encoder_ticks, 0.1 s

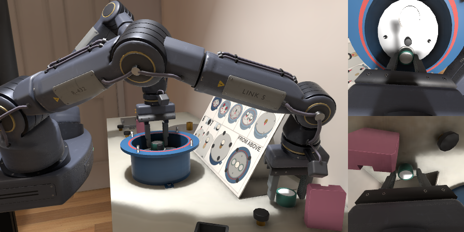R joints 26 62 13 42 -14 72 -95, 636 -373 26, 6 29 -96, -98 20 0, 57. L joints -28 51 20 96 -38 56 -17, 386 -84 78, 0 0 -100, -100 -6 0, 41. Torso joints 464. Base. Camera 288 -844 327, 19 96 -21, 98 -20 -3
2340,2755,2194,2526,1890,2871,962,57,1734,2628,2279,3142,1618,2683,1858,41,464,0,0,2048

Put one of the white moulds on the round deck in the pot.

2340,2755,2194,2525,1890,2873,962,33,1734,2629,2279,3141,1618,2683,1857,53,464,0,0,2048
